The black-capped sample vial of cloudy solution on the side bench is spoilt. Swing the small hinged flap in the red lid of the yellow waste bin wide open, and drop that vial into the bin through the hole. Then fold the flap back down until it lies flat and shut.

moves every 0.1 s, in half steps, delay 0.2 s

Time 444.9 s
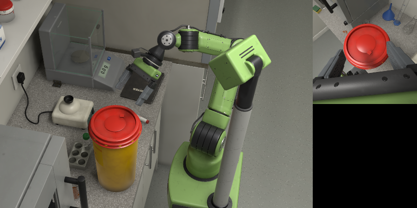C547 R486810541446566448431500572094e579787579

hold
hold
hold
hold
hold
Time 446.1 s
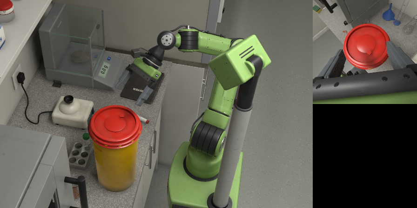C547 R486810541446566448431500572094e579787579

done
